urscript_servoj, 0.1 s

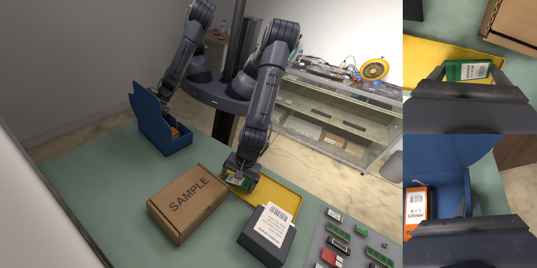R joints -51 70 -42 119 8 -19 36, 490 -113 845, 59 -11 -80, -18 -98 0, 9. L joints 12 51 -20 82 -5 40 -13, 509 395 836, 0 0 -100, 11 -99 0, 100. Torso joints 567. Base. Camera 958 497 1405, -66 -42 -63, -60 80 10
servoj([-0.8820, 1.2259, -0.7362, 2.0723, 0.1333, -0.3400, 0.6213]) # right
rq_move(234) # right
servoj([0.2073, 0.8946, -0.3419, 1.4312, -0.0882, 0.7048, -0.2295]) # left
rq_move(24) # left
set_torso([0.567])
set_base([0.000, 0.000, 0.0000])

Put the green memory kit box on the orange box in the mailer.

servoj([-0.8868, 1.2648, -0.7396, 2.0682, 0.1572, -0.3811, 0.6314]) # right
rq_move(240) # right
servoj([0.1949, 0.8962, -0.3516, 1.4301, -0.0937, 0.7087, -0.2179]) # left
rq_move(28) # left
set_base([0.000, 0.000, -0.0003])
